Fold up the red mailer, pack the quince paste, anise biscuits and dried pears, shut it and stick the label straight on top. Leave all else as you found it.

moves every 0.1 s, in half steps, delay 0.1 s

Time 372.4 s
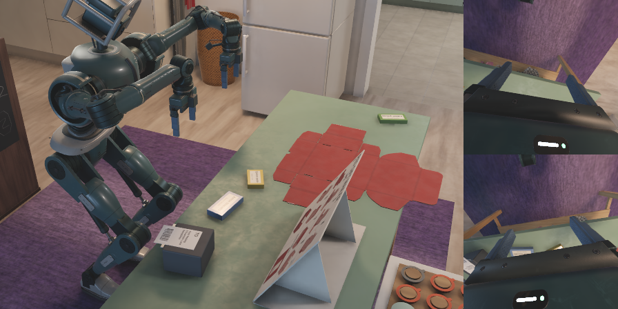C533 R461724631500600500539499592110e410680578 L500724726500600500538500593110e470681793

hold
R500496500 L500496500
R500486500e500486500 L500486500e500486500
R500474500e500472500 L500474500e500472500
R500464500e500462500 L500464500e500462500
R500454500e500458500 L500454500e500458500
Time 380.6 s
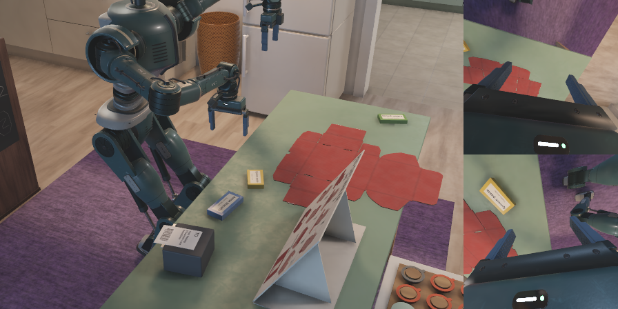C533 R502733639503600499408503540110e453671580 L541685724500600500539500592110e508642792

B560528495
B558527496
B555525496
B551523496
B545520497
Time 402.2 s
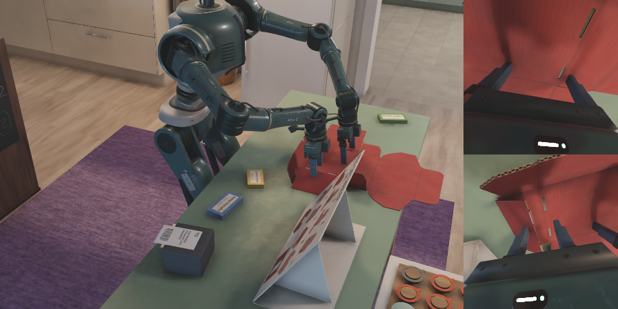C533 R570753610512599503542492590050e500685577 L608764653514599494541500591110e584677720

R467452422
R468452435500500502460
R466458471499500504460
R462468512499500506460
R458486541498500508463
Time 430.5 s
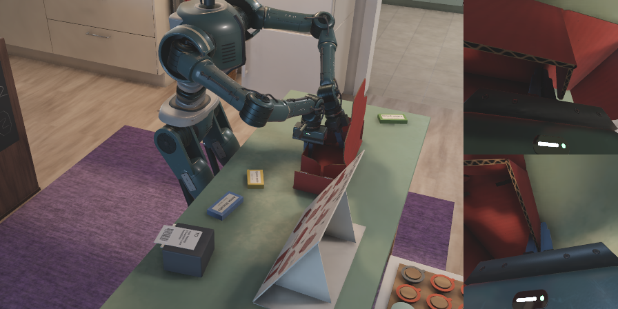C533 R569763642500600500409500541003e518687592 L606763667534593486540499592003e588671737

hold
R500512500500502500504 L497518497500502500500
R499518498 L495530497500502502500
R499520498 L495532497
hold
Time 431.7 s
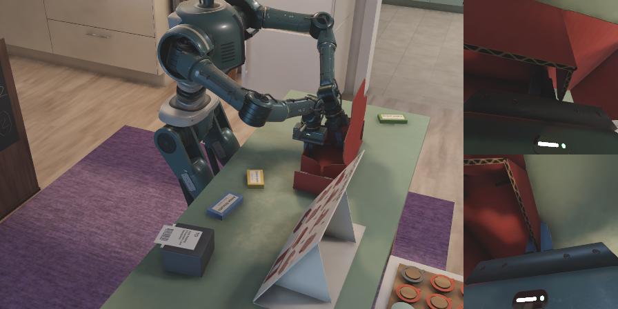C533 R569764642501600500409500542003e518687592 L606763667534593486540499592003e588672737

R502494499
R502482499
R502450499
R502414499
R503400495500504500500
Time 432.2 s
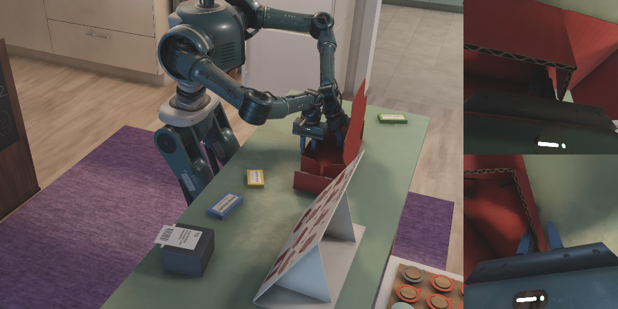C533 R568756642500600500409500542026e518685591 L606763667534593486540499591003e588672737

R503408488500512500540e498448483
R503440468501532502540
R504474448501554502540
R504494437503566503540
R504502437503568503540
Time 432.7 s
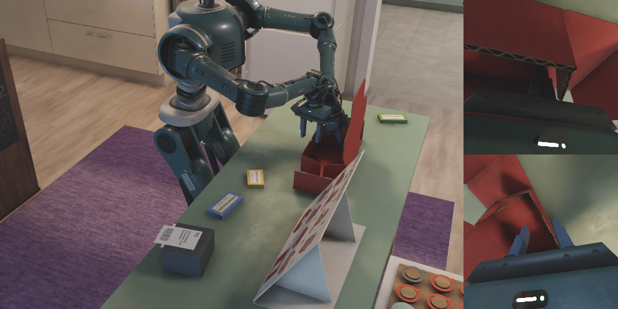C533 R568738634501600501426500568052e515675585 L606763667534593486540499591003e588672737

R504506437501566502540
R504506437502566500540e470498477
R504504437502566500535e469496476
R504504437502566500500e473500482
R504504437503566503500e475502484
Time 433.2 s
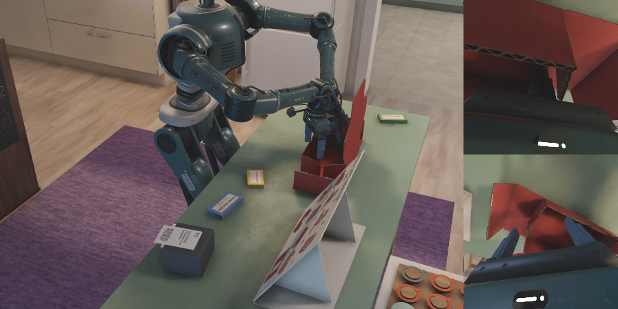C533 R568738616501600503488498599102e504675577 L606763667534593486540499591003e588672737

R506504440503566503500e473498483
R505506442502564500500
R504504446500556500500
R504504464502536500500
R504504484502516500500
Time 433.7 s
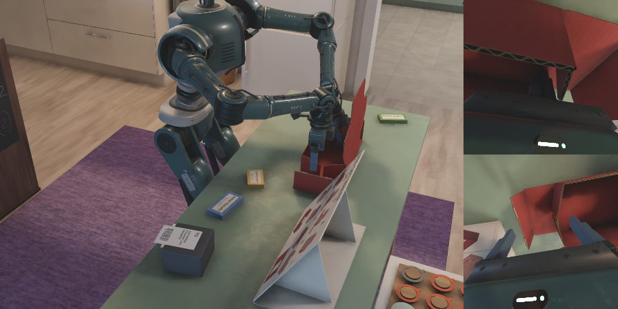C533 R569738602502600504540495591110e499675573 L606763667534593486540499591003e588672737

R503504495
hold
R502504499500500502500
hold
R504510499
R509548504500498500500
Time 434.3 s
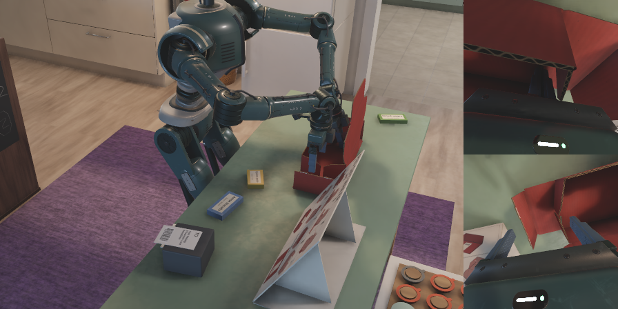C533 R569739601502600504542496590110e499676573 L606763667534593486540499591003e588672737

R514590511
R512608511500498500500
R506604508e512540519
R503582503
R505556503
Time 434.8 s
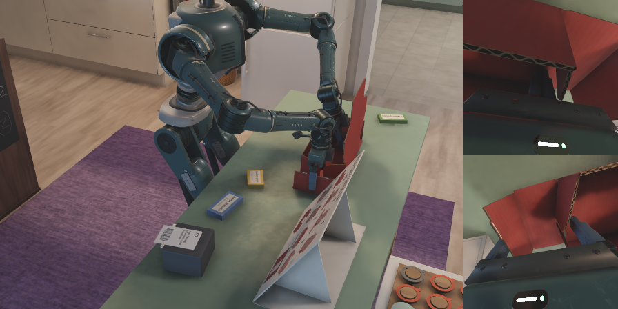C533 R570760604502600504541496591110e502685578 L606763667534593486540499591003e588672737

R508528508
R509518514
R511516523
R514512528
R511498525
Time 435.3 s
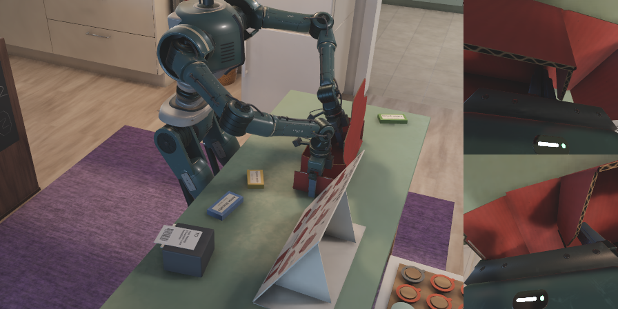C533 R571765605501600502541498591110e505688581 L606763667534593486540499591003e588672737

R509478516
R509460514
R510452519507500497500
R515446526513500495500
R517444533523498491500
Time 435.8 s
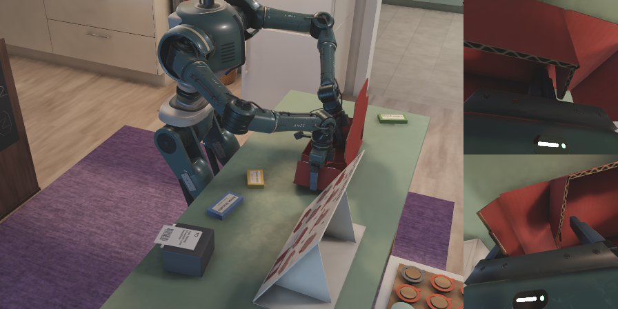C533 R572759607502600503542497591110e504685579 L606763667533593485540501592003e588672738

R518450537530498486500 L494534501504502499504
R517462535532498485500e477496484
R515470526532500487500
R513472522534500485500
R510476519534500485500
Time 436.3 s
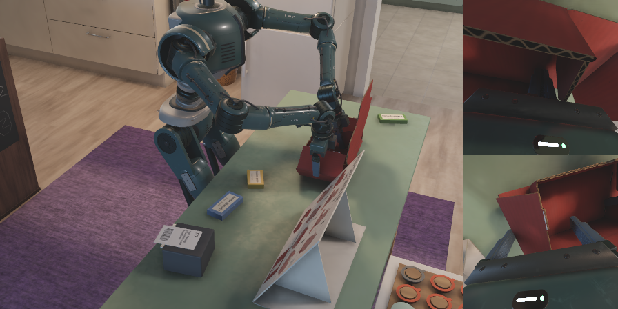C533 R575747613512596525540472587110e499683576 L606763666534593486541499591004e588672736

R509478516532500487500
R509482514530498486500
R511484515530500486491
R512488517525500489500
R510494517518500492500
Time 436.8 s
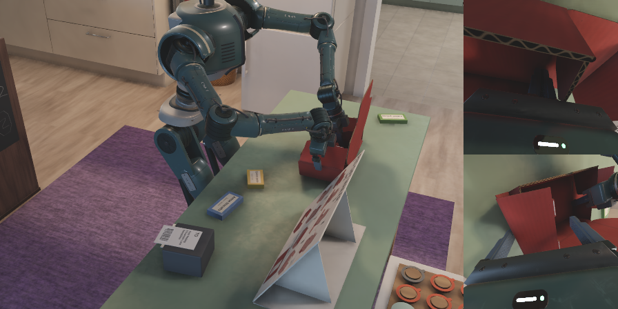C533 R577741618524582552533443575110e492688573 L606763666534593486541499591004e588672736

R508506510511500496491
R505516503
R502516499502500500491
R499512494500500500500
R500510492500500500491
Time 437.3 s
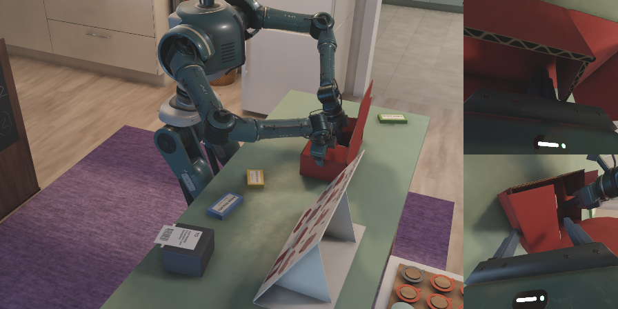C533 R578741620527576559531436570084e491691574 L606763666534593486541499591004e588672736

R500510492
R500508492500500500491
R499510494498500501500
R502512499486500507491
R503514503475500513500
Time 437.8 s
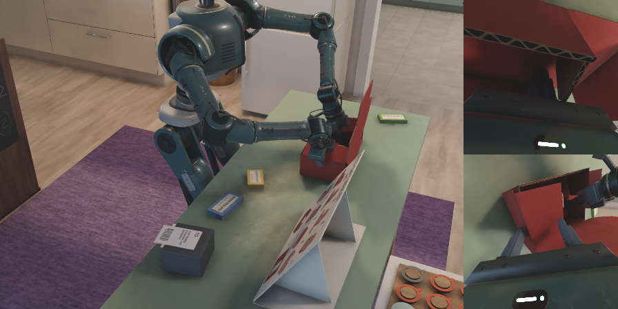C533 R577744618526578557532438571063e491691574 L606763666534593486541499591004e588672736

R505514505470500516491e537470507
R505516503468500515500
R503516503468500515500
R503520503468500515500
R504524501468500515500
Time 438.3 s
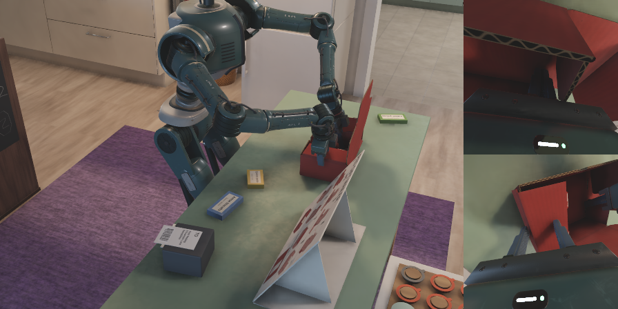C533 R577747619516593534538463585050e499685576 L606763666534593486541499591004e588672736

R502530499468500515491
R501538494468500515500
R500546490468500513495
R504546484474500498500
R509542479480500481500
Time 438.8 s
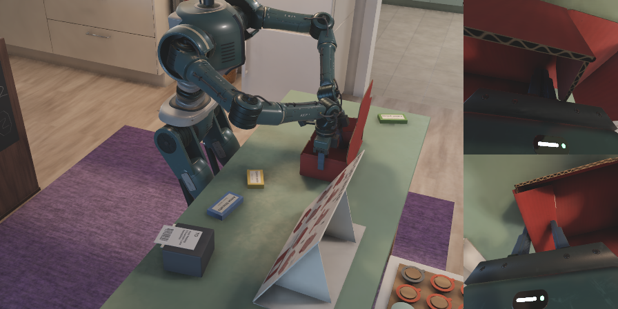C533 R577756618503600501541498591038e511684584 L606763666534593486541499591004e588672736

R512540474484502472500
R512536474486502470500e475510484
R507526479492500482500
hold
R502506492498500500500
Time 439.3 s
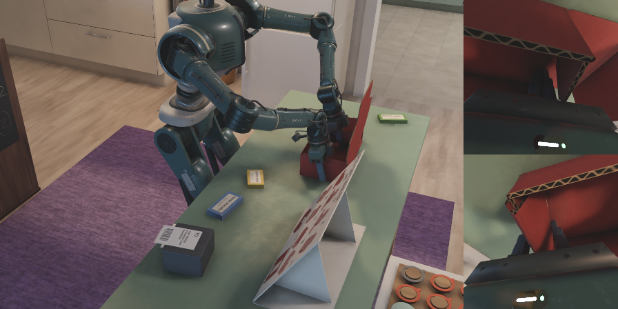C533 R579763614524597490541499591039e507686582 L606763666534593486541499591004e588672736

R502506492498502500491
hold
R502506492
R502506492498500501491
hold
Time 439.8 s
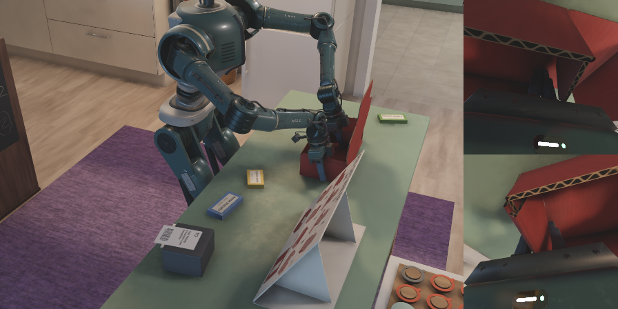C533 R579763614524597490541499591031e507686582 L606763666534593486541499591004e588672736

R502504490498500500491
hold
R500504490498502501492
hold
hold
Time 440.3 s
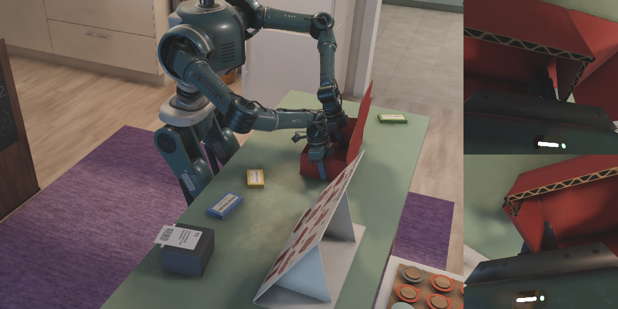C533 R579763614524597490541500591013e507686582 L606763666534593485541499591004e588672736

R502508492500500500494
R502518492
R502522492
hold
R501522494500500500496
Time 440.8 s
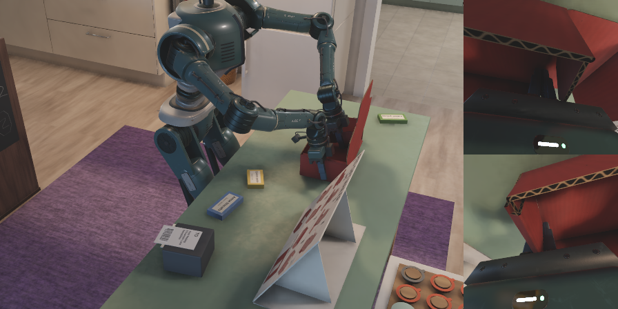C533 R579763613524596489541500591009e507687582 L606763666534593485541499591004e588672736

hold
hold
hold
R503534495
R503546495
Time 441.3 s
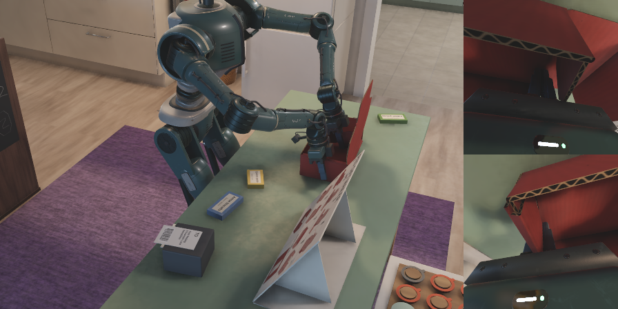C533 R579763613524596489541501591009e507687582 L606763666534593485541499591004e588672736

R503546497
R501546496502500500510
R501542496502500500505
hold
hold
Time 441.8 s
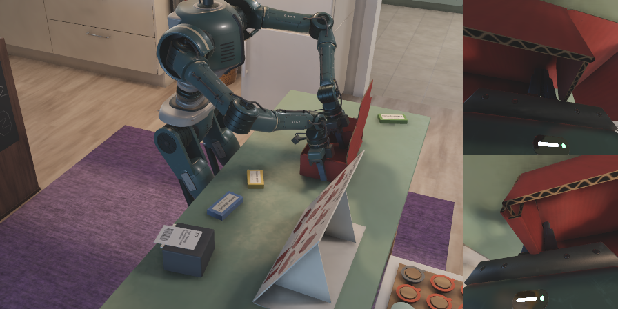C533 R579764613524597489541500591017e507688582 L606763666534593485541499591004e588672736

hold
hold
R502538492
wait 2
R505536487488500497526 L496524499501502502512
R506532483481498494500 L495516495
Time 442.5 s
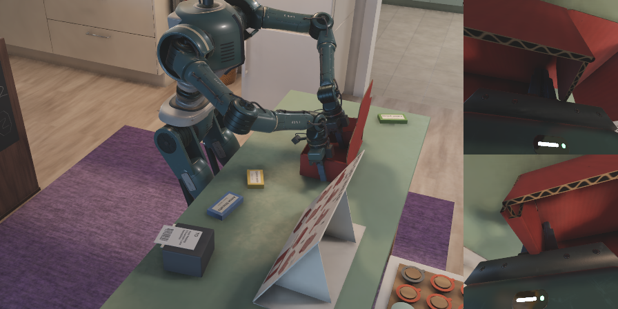C533 R579764613524596488541501591020e507687582 L606763666534593486541499591004e588672736

R508530481479498491500 L496506489
R508528481480500489500 L496492483
R508526481478500489500 L494452488498500501500e503468505
R506526481478500491500 L495412497e506442520
L493398503e503434523
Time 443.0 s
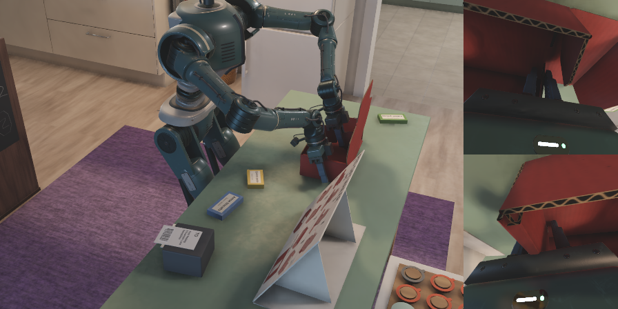C533 R581763611531592474540512591040e508687583 L605755664533593485541500591016e588669736

L497404505501500502540
L507430512504500509540
R502534492497502497490 L517464522506500518540
R499536496502502500500 L516492539510500527540
R498540500511502505482 L509506551511500533540
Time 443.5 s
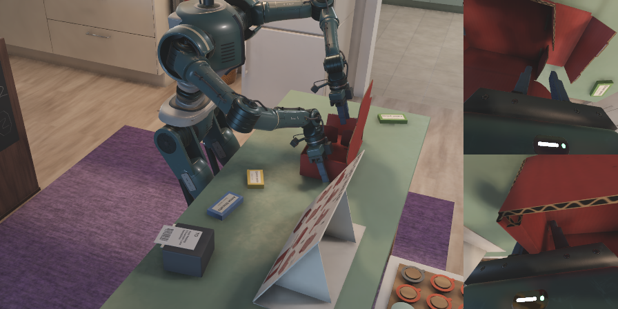C533 R581762610532591473540513591033e509687583 L605736669524596488541501591041e588656744

R497540503515502506500e496510501 L503510558512500536540
R498538501515502506492 L503510556511500533540
R495538503515504506500 L503508531507500522540
R498538501513504505500 L504506509503500507538
R499536498507502504500 L502504499502502500500
